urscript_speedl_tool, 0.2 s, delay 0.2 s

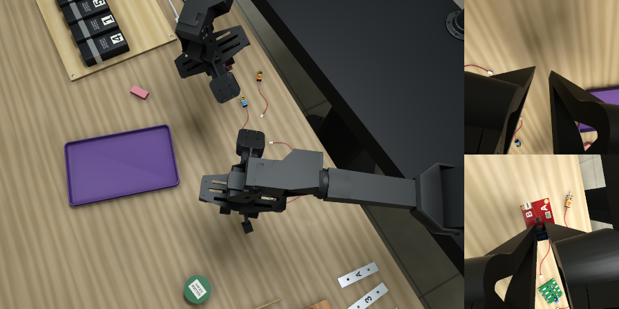R 9 769 483, 27 93 24, 88 -34 34, 9. L 35 778 170, -9 100 -3, -99 -9 11, 16. Camera 1661, 3 94 34, 100 -4 0

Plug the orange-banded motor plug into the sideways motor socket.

speedl(in_tool([-0.049, 0.044, -0.021, -0.24, -0.51, -1.01]), a=5) # right
rq_move(255) # right
speedl(in_tool([0.000, 0.000, 0.000, 0.00, 0.00, 0.00]), a=5) # left
rq_move(192) # left
